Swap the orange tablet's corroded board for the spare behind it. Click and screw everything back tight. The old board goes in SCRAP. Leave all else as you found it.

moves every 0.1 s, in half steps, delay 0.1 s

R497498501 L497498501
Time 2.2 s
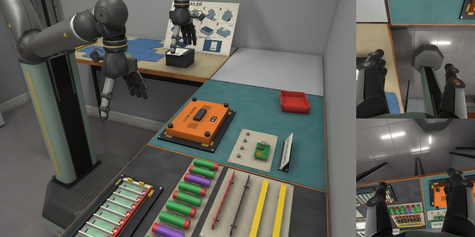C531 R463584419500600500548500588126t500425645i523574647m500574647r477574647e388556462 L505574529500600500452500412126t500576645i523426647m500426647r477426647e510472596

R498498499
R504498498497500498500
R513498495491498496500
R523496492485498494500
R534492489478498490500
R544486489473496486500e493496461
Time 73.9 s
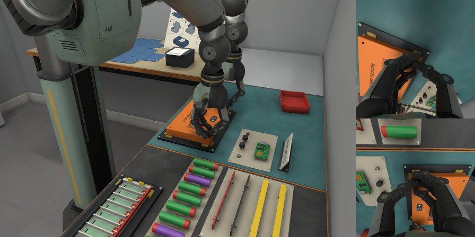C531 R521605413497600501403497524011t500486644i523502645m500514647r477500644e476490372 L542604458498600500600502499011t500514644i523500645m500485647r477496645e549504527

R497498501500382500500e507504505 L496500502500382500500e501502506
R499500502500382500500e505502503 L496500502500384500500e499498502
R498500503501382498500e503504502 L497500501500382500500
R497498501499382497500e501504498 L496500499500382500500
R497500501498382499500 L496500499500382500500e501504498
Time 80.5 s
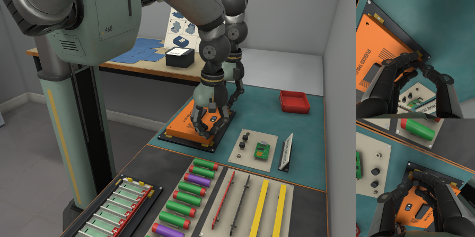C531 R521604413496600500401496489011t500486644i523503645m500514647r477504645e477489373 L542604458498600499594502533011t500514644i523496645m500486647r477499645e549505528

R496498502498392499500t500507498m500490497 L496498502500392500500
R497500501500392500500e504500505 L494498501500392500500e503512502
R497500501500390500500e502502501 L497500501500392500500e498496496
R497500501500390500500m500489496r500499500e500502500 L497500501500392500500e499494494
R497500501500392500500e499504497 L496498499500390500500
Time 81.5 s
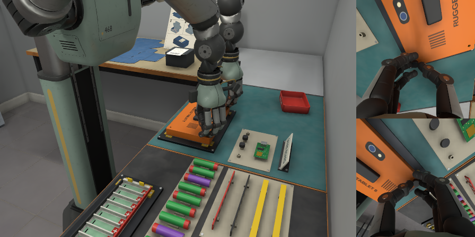C531 R521604413501600497551497414011t500486645i523503645m500515647r477503645e476486375 L541604459502600498431502572011t500514644i523496645m500485647r477499645e549504527

Rm500501500r500502500
Ri500502500m500501499 Lt500501500i500498500m500499499r500498500
Rt500499499i500502500r500502500 Li500498500m500498500r500498500
Rt500495499i500506500m500504499r500506500 Lt500505500i500494501m500495500r500494501
Rt500490499i500514501m500507499r500514501 Lt500509500i500487501m500493500r500487501
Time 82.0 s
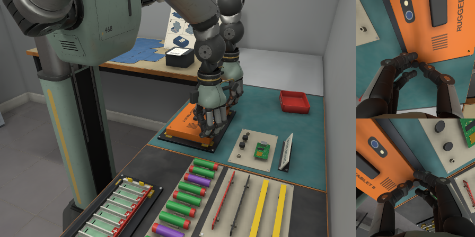C531 R521605413501600498554498416015t500485645i523505644m500517647r477504645e476486375 L542604458502600498428502569015t500516644i523495645m500483647r477498645e549505527

Rt500492501i500513502m500505500r500514502 L499500502i500487501m500496499r500484501
Rt500500501i500502502m500498500r500502502 Lt500499500i500499501m500503499r500496501
Ri500498501m500495500r500497501 Li500502501m500506500r500503501
Rt500505500i500496500m500495500 Lm500505500r500504501
Rt500505500i500495500m500495500r500495500 Lt500496500i500504500m500505500r500504500
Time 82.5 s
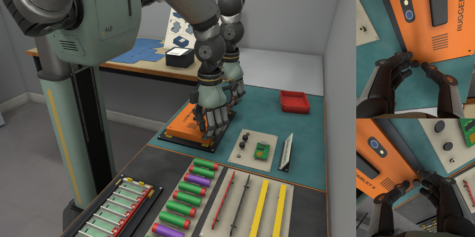C531 R521605413501600498554498416023t500479645i523514647m500519647r477514647e476486375 L542604459502600498428502569022t500521645i523486646m500481647r477487647e549505527

Rt500505500m500495500 Lt500496500i500504500m500505500r500502500
Rt500505500m500495500 Lt500496500m500505500
Rt500505500m500499500 Lt500496500m500502500
Rt500502499m500498499r500498499 Lt500499500r500501500
Rt500505498i500497499m500496498r500497499 Lt500496498i500502499m500504498r500503499
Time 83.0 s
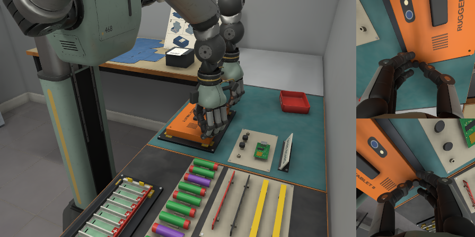C531 R521605413501600498554498416013t500485645i523510647m500515647r477510647e476486375 L542604459502600498428502569013t500516645i523490646m500486647r477490647e549505527

Rt500508496i500496498m500493497r500495498 Lt500493497i500503499m500506498r500505498
Ri500496498 Lt500492496i500504498
Rt500508497i500497499m500492498r500496499 L497498501t500492497m500507498r500504499
R500496500 L497496501m500508497
R500494500r500499500 L498494499t500494498i500501500
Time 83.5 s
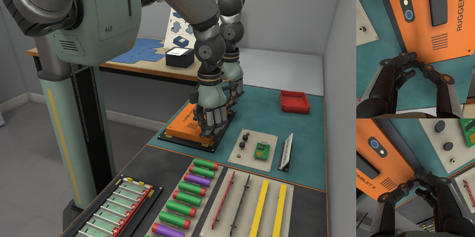C531 R521605414501600498554498416011t500487644i523506645m500516647r477505645e476486375 L542604459502600498428502569011t500514644i523494645m500485647r477495645e549505527

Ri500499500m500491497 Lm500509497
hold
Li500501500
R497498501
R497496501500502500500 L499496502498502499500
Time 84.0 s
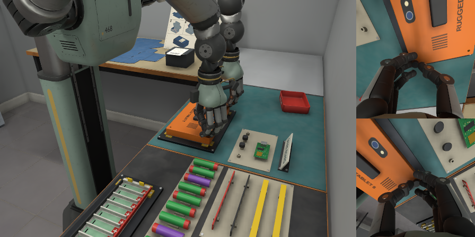C531 R521604413501600498554498416011t500487644i523504645m500516647r477503645e476486375 L542603458502600498428502569011t500514644i523495645m500485647r477497645e549505527

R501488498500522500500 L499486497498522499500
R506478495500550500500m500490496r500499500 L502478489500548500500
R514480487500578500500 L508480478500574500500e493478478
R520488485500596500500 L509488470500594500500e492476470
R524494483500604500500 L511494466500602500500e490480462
